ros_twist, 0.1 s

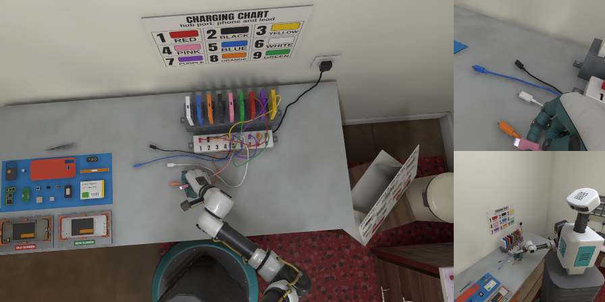R 378 -322 843, 19 45 -87, 89 -46 -5, 2, tips 17 34 106, 19 58 108, 6 44 66, -10 42 59, -21 41 53. Base. Camera 206 -383 2091, 13 -11 -99, -69 -72 -1

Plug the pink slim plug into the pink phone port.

twist: {linear: {x: 0.051, y: 0.010, z: -0.009}, angular: {x: 0.05, y: 0.09, z: -0.43}}
gripper: {position: 0.000}
thumb: {thumb_x: 0.000, thumb_y: 0.000, thumb_z: 0.000}
index: {index_x: 0.000, index_y: 0.000, index_z: 0.000}
middle: {middle_x: 0.000, middle_y: 0.000, middle_z: 0.000}
ring: {ring_x: 0.000, ring_y: 0.000, ring_z: 0.000}
little: {little_x: 0.000, little_y: 0.000, little_z: 0.000}
cmd_vel: {linear: {x: 0.000, y: 0.000}, angular: {z: 0.00}}
